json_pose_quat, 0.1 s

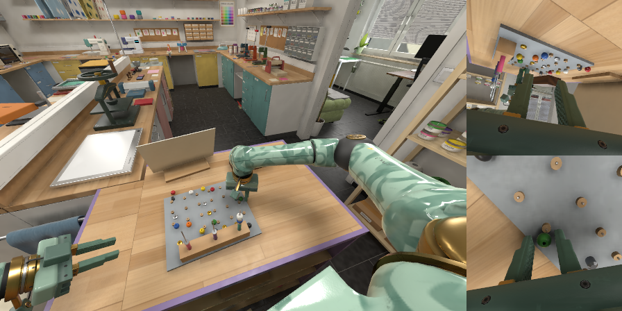R 449 -217 25, 0 0 -100, 50 86 0, 28. L 403 185 111, 21 -79 -57, 97 26 -1, 30. Base. Head -25 41. Camera 136 -36 553, 69 -32 -65, -43 -90 0
{"right": {"position": [0.449, -0.217, 0.025], "rotation": [0.000, 0.261, 0.965, 0.000], "gripper": 0.028}, "left": {"position": [0.403, 0.185, 0.111], "rotation": [0.365, 0.539, 0.704, -0.285], "gripper": 0.030}, "base": [0.000, 0.000, 0.000], "head": [-0.440, 0.708]}

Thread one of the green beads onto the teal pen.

{"right": {"position": [0.449, -0.217, 0.023], "rotation": [0.001, 0.261, 0.965, 0.000]}}
